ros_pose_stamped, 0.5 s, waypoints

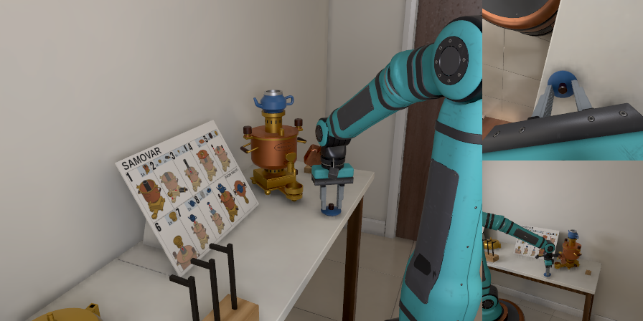R 418 -265 28, 0 0 -100, 73 69 0, 36. Camera -110 721 564, 63 -70 -33, -76 -65 -4
pose: {position: {x: 0.4183, y: -0.2645, z: 0.0282}, orientation: {x: -0.395, y: -0.918, z: 0.002, w: 0.001}}
gripper: {position: 0.0357}

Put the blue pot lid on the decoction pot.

pose: {position: {x: 0.4182, y: -0.2644, z: 0.0283}, orientation: {x: -0.395, y: -0.918, z: 0.002, w: 0.001}}
gripper: {position: 0.0000}
